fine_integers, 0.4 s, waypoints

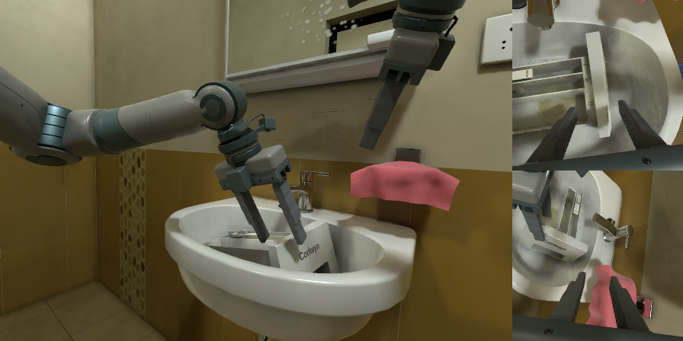R 691 9 337, 53 36 -76, 81 5 59, 42. L 620 138 141, 41 -24 -88, -5 -97 24, 72. Camera 235 -76 299, 81 58 -9, 59 -81 4
69062,904,33685,18002,21315,9849,4191,61955,13780,14089,28307,80,6147,7232

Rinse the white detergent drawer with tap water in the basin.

69079,882,33671,18002,21314,9835,4191,57429,18002,22292,28334,76,6089,7232
